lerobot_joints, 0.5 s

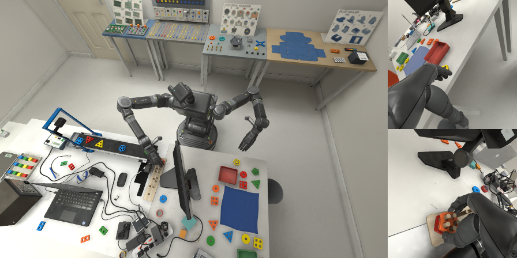R joints -35 139 51 107 108 -33 7, 570 -117 49, 0 1 -100, 66 75 1, 44, tips 15 17 124, 24 76 125, 6 77 125, -10 43 56, -22 42 51. L joints 105 140 -74 127 123 -69 -39, 248 472 73, 0 0 -100, -91 42 0, 96, tips 15 12 123, 21 -106 124, 4 -106 125, -13 -107 122, -28 -104 102. Torso joints 85. Base. Camera 782 261 1163, -44 -17 -88, -29 96 -3
{"right_j1.pos": -34.9, "right_j2.pos": 139.2, "right_j3.pos": 51.2, "right_j4.pos": 106.5, "right_j5.pos": 108.3, "right_j6.pos": -33.5, "right_j7.pos": 6.7, "right_grip.pos": 46, "right_thumb_x.pos": 14.7, "right_thumb_y.pos": 17.0, "right_thumb_z.pos": 124.4, "right_index_x.pos": 24.3, "right_index_y.pos": 75.9, "right_index_z.pos": 125.4, "right_middle_x.pos": 6.3, "right_middle_y.pos": 76.8, "right_middle_z.pos": 125.2, "right_ring_x.pos": -10.3, "right_ring_y.pos": 42.9, "right_ring_z.pos": 55.9, "right_little_x.pos": -22.0, "right_little_y.pos": 41.7, "right_little_z.pos": 51.0, "left_j1.pos": 105.2, "left_j2.pos": 139.6, "left_j3.pos": -74.0, "left_j4.pos": 126.8, "left_j5.pos": 123.3, "left_j6.pos": -68.5, "left_j7.pos": -39.4, "left_grip.pos": 100, "left_thumb_x.pos": 15.0, "left_thumb_y.pos": 12.0, "left_thumb_z.pos": 123.1, "left_index_x.pos": 21.1, "left_index_y.pos": -105.7, "left_index_z.pos": 124.2, "left_middle_x.pos": 4.0, "left_middle_y.pos": -106.2, "left_middle_z.pos": 125.3, "left_ring_x.pos": -12.5, "left_ring_y.pos": -106.9, "left_ring_z.pos": 121.5, "left_little_x.pos": -28.1, "left_little_y.pos": -104.4, "left_little_z.pos": 102.2, "t1.pos": 85.4, "forward.pos": 0.0, "left.pos": 0.0, "turn_left.pos": 0.0}

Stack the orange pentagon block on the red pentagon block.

{"right_j1.pos": -35.9, "right_j2.pos": 139.3, "right_j3.pos": 50.4, "right_j4.pos": 107.0, "right_j5.pos": 106.4, "right_j6.pos": -31.9, "right_j7.pos": 7.8, "right_grip.pos": 31, "right_thumb_x.pos": 16.2, "right_thumb_y.pos": 33.0, "right_thumb_z.pos": 121.4, "right_index_x.pos": 23.0, "right_index_y.pos": 67.5, "right_index_z.pos": 124.2, "right_middle_x.pos": 6.3, "right_middle_y.pos": 69.4, "right_middle_z.pos": 123.8, "right_ring_x.pos": -10.4, "right_ring_y.pos": 43.2, "right_ring_z.pos": 55.8, "right_little_x.pos": -21.5, "right_little_y.pos": 41.7, "right_little_z.pos": 50.9, "left_j1.pos": 105.2, "left_j2.pos": 139.7, "left_j3.pos": -73.8, "left_j4.pos": 126.8, "left_j5.pos": 123.4, "left_j6.pos": -68.7, "left_j7.pos": -39.4, "left_grip.pos": 100, "left_thumb_x.pos": 15.0, "left_thumb_y.pos": 12.0, "left_thumb_z.pos": 123.1, "left_index_x.pos": 21.1, "left_index_y.pos": -105.7, "left_index_z.pos": 124.2, "left_middle_x.pos": 4.0, "left_middle_y.pos": -106.2, "left_middle_z.pos": 125.3, "left_ring_x.pos": -12.5, "left_ring_y.pos": -106.9, "left_ring_z.pos": 121.5, "left_little_x.pos": -28.1, "left_little_y.pos": -104.4, "left_little_z.pos": 102.2, "t1.pos": 84.6, "forward.pos": -0.1, "left.pos": 0.1, "turn_left.pos": 0.0}
